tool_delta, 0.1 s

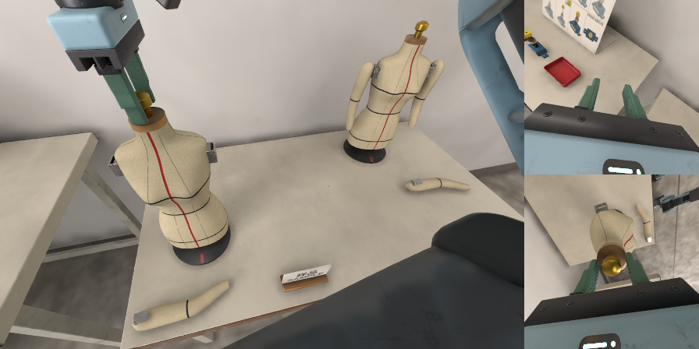R -179 166 289, -1 100 2, 15 2 -99, 48. L -546 240 166, -59 56 58, 71 2 70, 42. Base. Head -22 48. Camera 601, 0 74 67, 100 0 0

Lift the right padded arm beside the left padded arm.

R500500490 L500500500 B500500500 E501500
